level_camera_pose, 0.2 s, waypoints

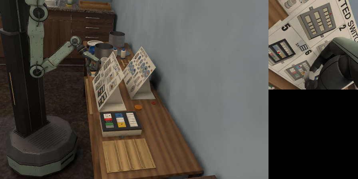R -211 788 1562, 7 92 -39, 99 -3 12, 9, tips 19 36 148, 21 74 150, 9 54 76, -13 52 67. Base. Camera 927, 6 49 87, 99 -12 0
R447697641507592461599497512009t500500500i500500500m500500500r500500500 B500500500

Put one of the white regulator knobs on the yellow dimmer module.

R452697619507591460599497511000t502518495i502484495 B500500501
